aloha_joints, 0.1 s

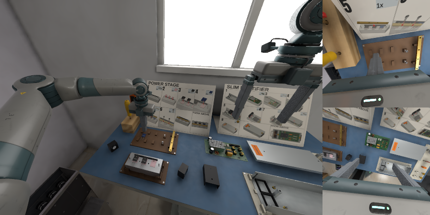R joints 133 49 -101 112 -56 100 -117, 473 -262 272, 0 0 -100, 0 -100 0, 128. L joints 104 37 -102 105 100 -84 60, 595 178 45, 1 -1 -100, -10 -99 1, 0. Torso joints 586. Base. Camera 144 12 483, 84 13 -53, 15 -99 0
[1.823, 0.649, -1.778, 1.825, 1.745, -1.459, 1.046, 0.00, 2.326, 0.857, -1.760, 1.954, -0.973, 1.748, -2.037, 1.00, 0.586, 0.000, 0.000, 0.000]

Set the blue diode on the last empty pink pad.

[1.831, 0.676, -1.776, 1.891, 1.744, -1.460, 1.085, 0.23, 2.326, 0.857, -1.760, 1.953, -0.973, 1.748, -2.038, 1.00, 0.586, 0.000, 0.000, 0.000]
